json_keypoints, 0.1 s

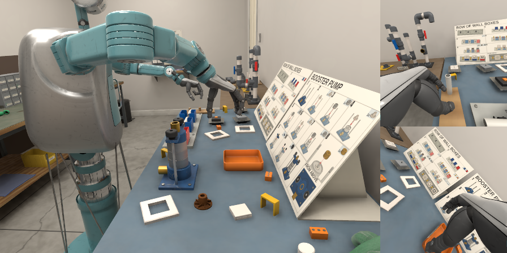R 516 -262 153, 0 0 -100, 100 0 0, 85, tips 15 -3 124, 21 97 125, 4 96 125. L 566 332 88, 10 -56 -82, -99 -8 -7, 18, tips 15 -24 124, 15 -70 125, 6 -44 74. Base. Camera 241 -1037 382, 19 93 -31, 97 -22 -7
{"right": {"points": [516.2, -262.0, 273.5, 463.9, -262.2, 153.4, 568.9, -261.8, 153.6], "thumb": [15.5, -3.5, 124.2], "index": [21.2, 96.6, 125.3], "middle": [4.1, 96.3, 125.4]}, "left": {"points": [553.4, 400.2, 186.0, 546.8, 330.9, 86.3, 584.8, 333.8, 89.1], "thumb": [15.4, -23.8, 124.3], "index": [15.4, -70.1, 125.4], "middle": [6.3, -43.7, 74.5]}, "base": [0.0, 0.0, 0.000]}

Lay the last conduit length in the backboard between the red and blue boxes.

{"right": {"points": [516.5, -262.1, 273.3, 464.2, -262.3, 153.3, 569.2, -261.9, 153.4], "thumb": [15.5, -3.3, 124.3], "index": [21.2, 97.0, 125.2], "middle": [4.2, 96.5, 125.4]}, "left": {"points": [580.7, 434.1, 171.3, 576.3, 350.3, 83.4, 614.1, 355.2, 85.1], "thumb": [15.5, -23.6, 124.3], "index": [15.3, -70.0, 125.3], "middle": [6.3, -43.9, 74.7]}, "base": [-0.1, -0.2, 0.000]}
